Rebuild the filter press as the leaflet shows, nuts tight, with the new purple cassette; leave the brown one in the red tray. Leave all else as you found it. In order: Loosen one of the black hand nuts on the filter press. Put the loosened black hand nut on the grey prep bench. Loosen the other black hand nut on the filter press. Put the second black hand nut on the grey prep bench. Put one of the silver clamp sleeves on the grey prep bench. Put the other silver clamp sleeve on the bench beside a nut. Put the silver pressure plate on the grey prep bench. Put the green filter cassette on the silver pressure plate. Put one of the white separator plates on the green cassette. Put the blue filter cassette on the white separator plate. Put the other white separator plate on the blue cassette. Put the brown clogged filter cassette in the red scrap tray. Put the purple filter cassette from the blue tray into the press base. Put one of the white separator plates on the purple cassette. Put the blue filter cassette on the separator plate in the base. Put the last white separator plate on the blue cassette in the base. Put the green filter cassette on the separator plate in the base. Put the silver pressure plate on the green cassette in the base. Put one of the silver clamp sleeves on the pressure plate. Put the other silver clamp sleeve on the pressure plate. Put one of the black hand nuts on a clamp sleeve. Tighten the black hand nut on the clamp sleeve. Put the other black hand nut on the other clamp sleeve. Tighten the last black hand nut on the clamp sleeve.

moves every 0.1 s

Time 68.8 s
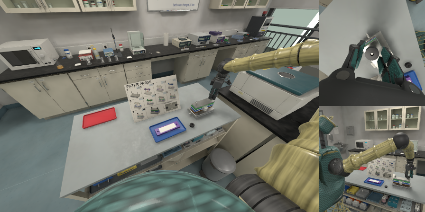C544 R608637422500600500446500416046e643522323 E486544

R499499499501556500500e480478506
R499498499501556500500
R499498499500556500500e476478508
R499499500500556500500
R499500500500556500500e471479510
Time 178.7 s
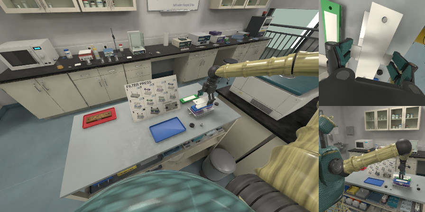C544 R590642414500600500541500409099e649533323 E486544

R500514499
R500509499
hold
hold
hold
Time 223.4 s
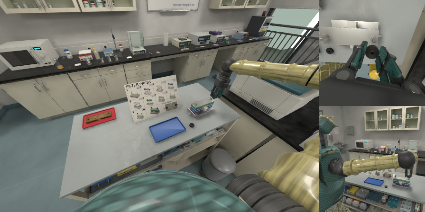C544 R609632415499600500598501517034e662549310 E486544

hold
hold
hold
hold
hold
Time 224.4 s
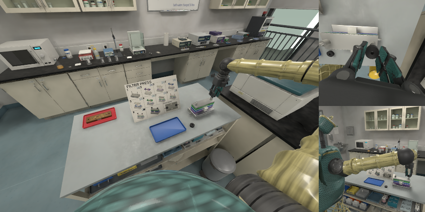C544 R609632420500600500599500517034e660546314 E486544

R499505506
R499506501
R499509499
R499511499
R499508499
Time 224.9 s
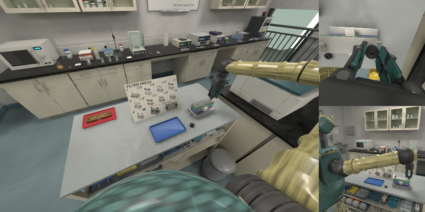C544 R608636422500600500598500517034e659546317 E486544

hold
hold
R499504500499522500500e489478505
R500504499499544500500e482464507
R500503500499553499500e484471506
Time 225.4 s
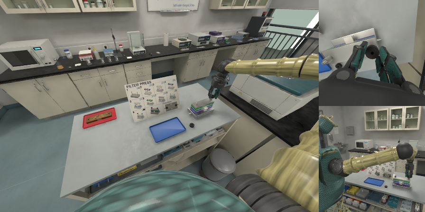C544 R608636422499600501597501477034e655538319 E486544

R500503499499554499500
R501503499500554499500
R501503499499554499500e489484504
R501503499499554499500
R502503498499554499500
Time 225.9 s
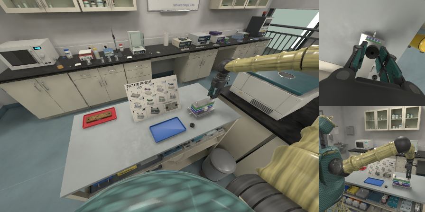C544 R608636422499600501534501406034e649528320 E486544

R502503498499555499500e486481505
R502503497499557499500
R502503497499557500500
R502503496499557499500e479478508
R502503496498557499500e477479509
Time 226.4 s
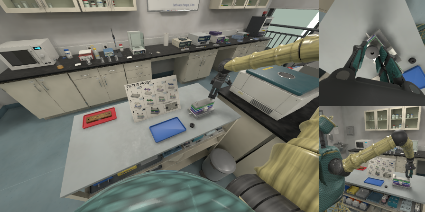C544 R608636422499600502437501423034e640518323 E486544

R501503495498557499500e473477510
R501503495498557499500e471477510
R501503495498557500500
R500503494498557500500
R500503494498557500500e465479513
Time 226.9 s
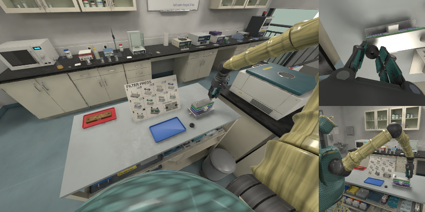C544 R608636423500600502401499516034e624505328 E486544

R499503494498557500500e464482513
R499503494498557500500e462484514
R499503494498557500500e461486514
R498503494498556500500
R498503495498556500500
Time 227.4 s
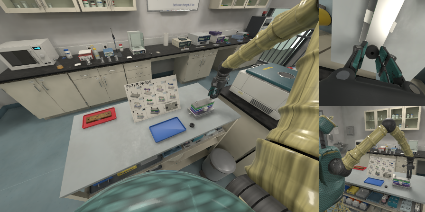C544 R609636422500600502464499593034e605496334 E486544

R498502495498557500500
R498502496498557500500e459494515
R497502496498557500500e459497515
R498502497498557500500e457499516
R498502497498557500500
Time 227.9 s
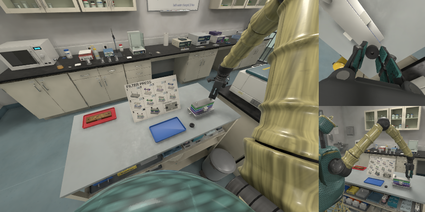C544 R609636422499600502563499578034e583493341 E486544

R498502498498542500500
R498502498498520500500
hold
hold
R498502498499478500512e519501495
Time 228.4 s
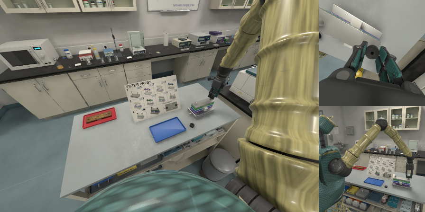C544 R609636422500600501579499561034e574493344 E486544

R498502498499456500500
R499502499499447501500
R500500500499447501500
R499499500500447501500e542504487
R499498500500447501500
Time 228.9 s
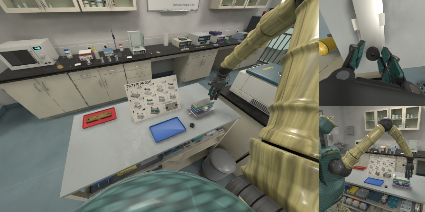C544 R608637421500600500494500600046e594494338 E486544

R500499499500447501500e541509487
R500500500500448500500
R499500500500448500500e539513487
R499499500500447501500
R500499499500447501500
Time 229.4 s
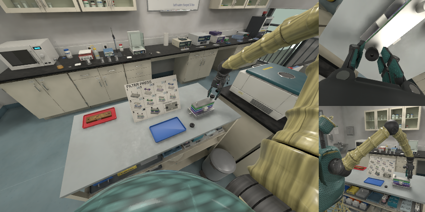C544 R608637422500600500413500550046e615500331 E486544

R500500499501448500500
R499500500501448500500e534519489
R499499500500447501500
R500500499500447501500
R500501500500447500500e528523491
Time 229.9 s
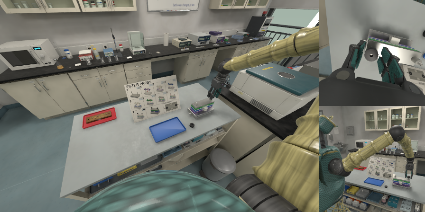C544 R608637421500600500411500455046e631510326 E486544

R498500500500447500500
R499499499500448500500
R499499499500448500500e521522493
R499500500500447500500
R500500500500447501500
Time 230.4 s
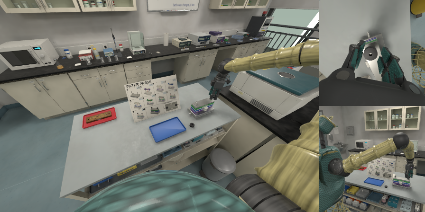C544 R608637422500600500488500401046e644522322 E486544

R499499500500447501500e517521494
R499499499500447500500
R499500499500447500500e513518496
R499500500500447500500
R500500500500447500500
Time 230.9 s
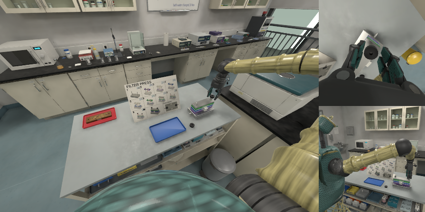C544 R608637421500600500577500436046e651532320 E486544

R499499500500447501500e510516496
R499499499500447501500
R500500499500447501500
R499500500500451500500e506512498
R499499500501470500500
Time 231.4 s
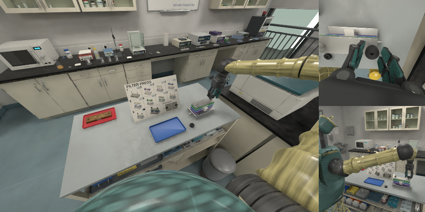C544 R608637421500600500597500523046e655539318 E486544

R499499499500489500500
R499499499500498500500
hold
R499500500500504500460
R500499500500522500460
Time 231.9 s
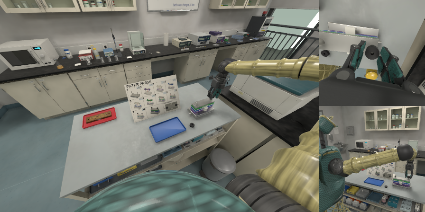C544 R608637421500600500598500521035e655540318 E486544

R500499500500542500460
R500499500500552499490e494488502
R500499500500554499490
R501499500500554499490
R501499500500554499500e491485503
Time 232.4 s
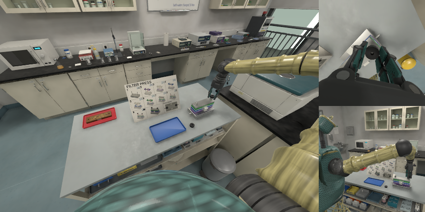C544 R608637422499600500574501433034e652533319 E486544

R502499499500554499500
R502499499500554499500
R502499499499554499500e487481504
R502499498499556499500
R503499498499557499500e483479505
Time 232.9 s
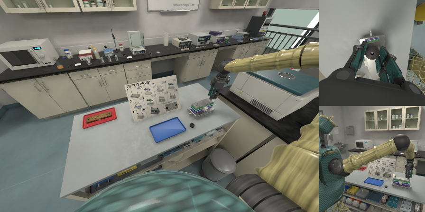C544 R608637422499600501482501402034e646525321 E486544

R503499497499556499500
R503499497498556499500e478477507
R503499496498557499500
R502499496498557499500e473476509
R502499495497556499500e472477510
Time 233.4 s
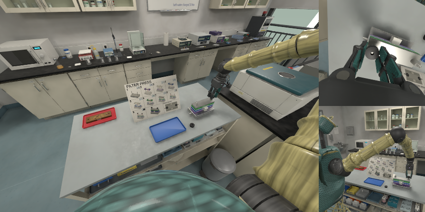C544 R608637422499600502406500465034e635512324 E486544

R502499495497556499500e469477511
R501499495498557499500e467478512
R501499495498557499500e465479512
R501499494498556500500
R500499495498556500500
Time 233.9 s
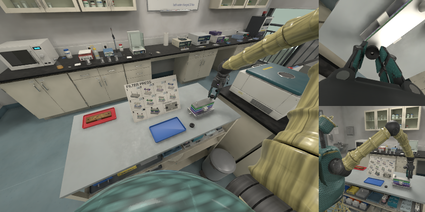C544 R609637422499600501423499563034e617501330 E486544

R500499495498557500500
R499499495498557500500e460486513
R499499496498556499500e460489513
R499499496498556499500e458491514
R499499497498556499500e456493515
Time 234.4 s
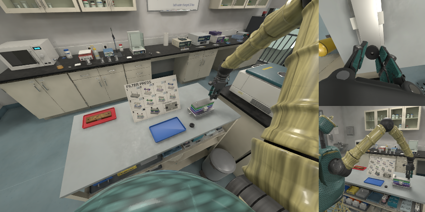C544 R609637422499600501516499599034e597494337 E486544

R499499497498556499500
R499499498498557499500
R500499498498557500500e456501515
R500499499498556500500
R500499499499542500500e469504511
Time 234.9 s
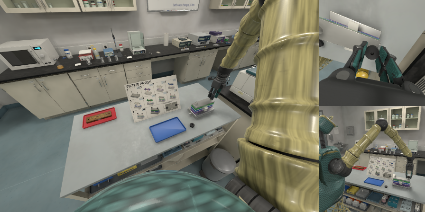C544 R609637422499600501592500538034e574493345 E486544

R500499500499519499500
R501499500
hold
R501499500500500500512
R501499500500486500500
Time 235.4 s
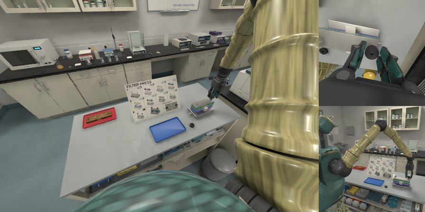C544 R609637422500600500595500532046e571494346 E486544

R500499499500463500500e528497491
R500499499500449500500
R500500499500445500500
R499500500500444500500e542502486
R499500500500444501500
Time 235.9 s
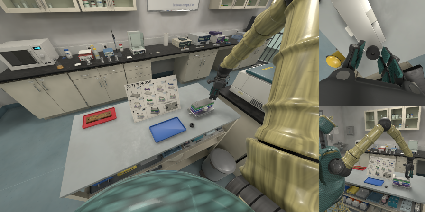C544 R609637422500600500528500596046e589493340 E486544

R500499500500444501500
R500499499500445501500
R499499500501445501500e541510486
R499499500501444501500e542513486
R499500499500444500500e540515487
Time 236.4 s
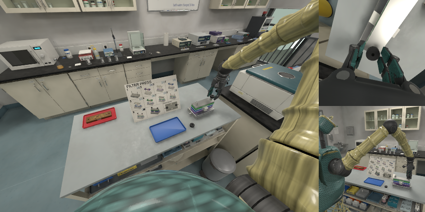C544 R609637422500600500431500573046e610498333 E486544

R499500500500445500500
R499500500500445500500e537520488
R499499499500445500500
R500499499500444501500
R500499500500444501500e532524490
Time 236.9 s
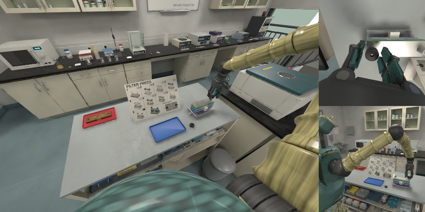C544 R609637422500600500403500477046e629508327 E486544

R499500500500445500500
R499500500500445500500e527524492
R498500499500444500500
R499500499500444501500
R499500499500445501500e520523493
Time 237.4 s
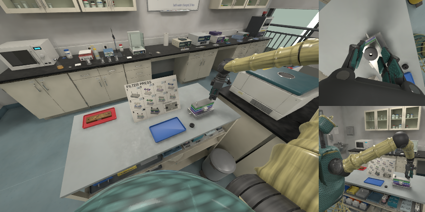C544 R608637422500600499470499405046e643521323 E486544

R499500500501445500500
R500500500501445500500e516521494
R499499499500446500500
R499499499500447500500e512518496
R499499500500447500500
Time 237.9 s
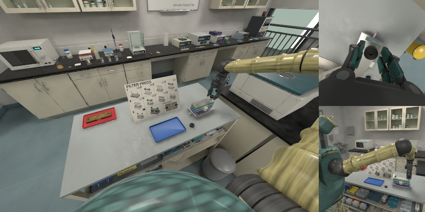C544 R608637421500600500565500424046e651531319 E486544

R499500499500447501500
R499499500500447501500e509515497
R499500499500447500500e513524496
R499500500500446500500e519540494
R499500500500453500500e519545494
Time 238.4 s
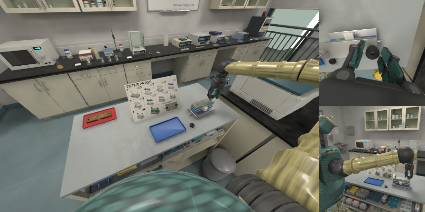C544 R608637422500600500599500512046e657544318 E486544

R501500500500474500500
R500499499500492500500
hold
R496498499
hold
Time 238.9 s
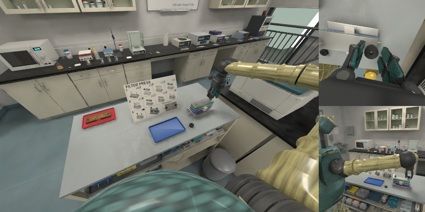C544 R607637421500600500596500526046e658550316 E486544

hold
R497499499
hold
hold
hold
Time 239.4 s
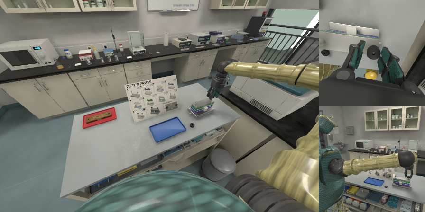C544 R608637421500600500596500526046e660550317 E486544

hold
R501501500500521500460e501502499
R499499499500542500460
R498498499500551500460
R498498500500551499466e498495501
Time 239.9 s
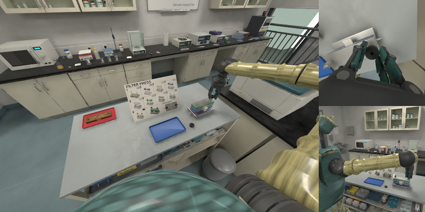C544 R607637421499600500595501468034e659549317 E486544

R499498500500551499500
R499498500500551499500
R500498499500552499500e498493500
R501498499500552499500
R501498499500551499500e498495501
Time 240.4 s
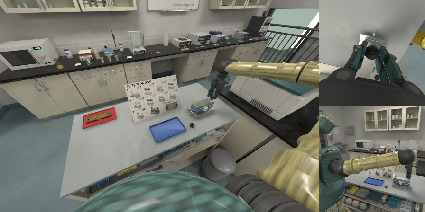C544 R608638422499600500529500404033e658546317 E486544

R501498499500551499500
R501498498499551499500
R501498498499552499500e496492502
R500498497499552499500
R501498497499551499500
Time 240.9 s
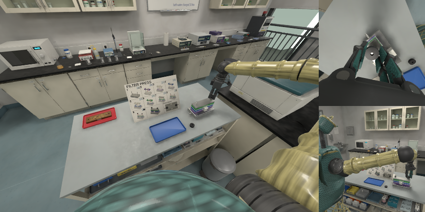C544 R608638422499600501438500421033e656543317 E486544

R500498497499551499500e496491501
R500498496499551499500
R500498496499552499500
R500498496499553499500e494488502
R500498496499553499500e494489502
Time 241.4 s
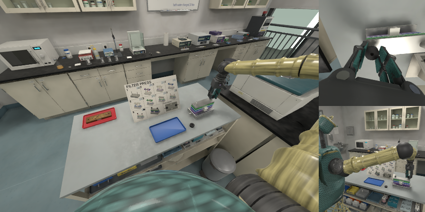C544 R608638422499600501400499506033e654537318 E486544

R500498496499554499500e492487503
R499499496499554500500e490484503
R499499496499554500500e489483504
R499499496499554500500e489483504
R499499497499554500500e488483504
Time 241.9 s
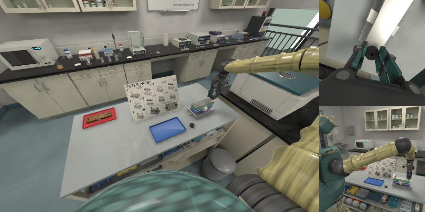C544 R608638422500600501452499588033e649529320 E486544

R499499497499554500500
R499499497499554500500e484481506
R499499497499554500500
R499499497499553500500e481479506
R499499498499554500500e479479507
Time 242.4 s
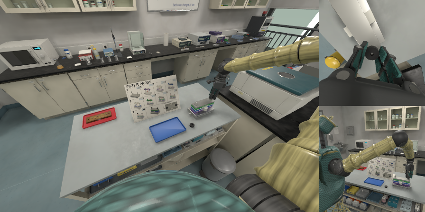C544 R608638422500600501548499588033e640518323 E486544

R499499498499554500500e477479508
R499499498499547500500
R499499499499527500500
R500499499499509500500
hold
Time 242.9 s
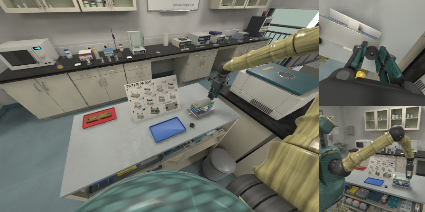C544 R608638422500600501586500550032e632510326 E486544

R500499499499500500500
R499499499499493500513e507506499
R499499499499474500500
R500499499499456501500e523520493
R500500499500448501500e525524492
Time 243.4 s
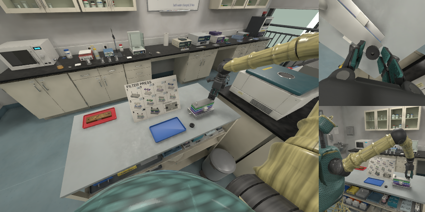C544 R608638422500600500556500583046e637515325 E486544

R499500500500447500500e523524492
R499499500500447500500
R499499500500448500500e517520494
R499499499500448500500
R499500499500447500500e514518495
